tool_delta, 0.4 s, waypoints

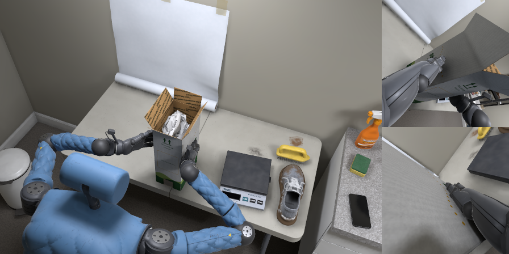R -19 1271 1002, -67 26 69, 70 52 49, 28, tips 58 104 74, 33 143 93, 6 154 100, -22 146 96. L -107 1204 941, 91 -1 -41, -39 -34 -85, 31, tips 58 -103 74, 33 -144 95, 6 -158 95, -22 -146 95. Camera 1478, 2 75 66, 100 -3 0

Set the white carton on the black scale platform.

R517481502502498499499t499500501i500500501m500497504r500497503 L520513511491500500485i500503504m500513515r501506506
